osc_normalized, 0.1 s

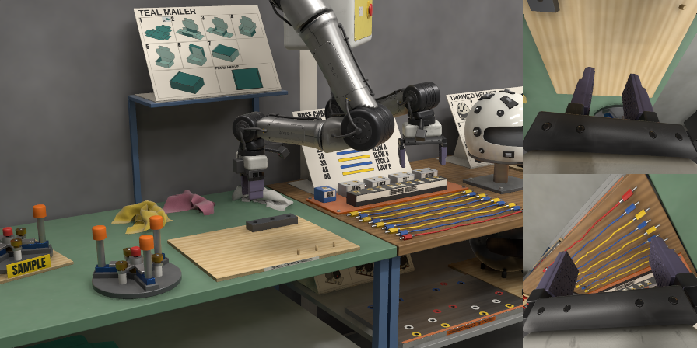R -253 0 222, -4 -4 -100, 96 26 -5, 94. L 164 192 159, 0 0 -100, -64 77 0, 39. Base. Camera -420 1914 672, 30 -92 -25, -95 -30 -2

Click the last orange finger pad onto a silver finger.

done
